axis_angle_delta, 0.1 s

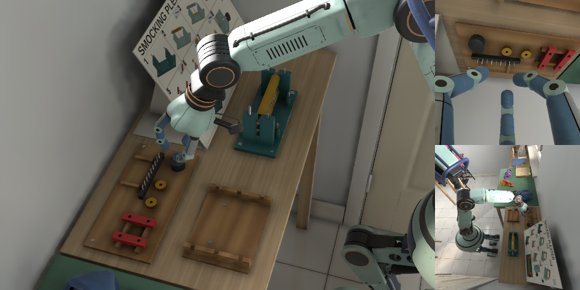R 549 168 140, 38 7 -92, 33 92 21, 31, tips 0 -36 147, 15 8 147, -15 8 146. Base. Camera 171 927 1051, 24 -64 -73, -95 -31 -4

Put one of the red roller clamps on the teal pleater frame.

position: 1.9 4.4 -0.9; rotation: -0.39 0.37 0.84 9.5; gripper: 3.1; thumb: 0.0 -0.1 0.0; index: 0.0 0.0 0.0; middle: 0.0 -0.1 0.0
base: 0.0 0.0 0.0
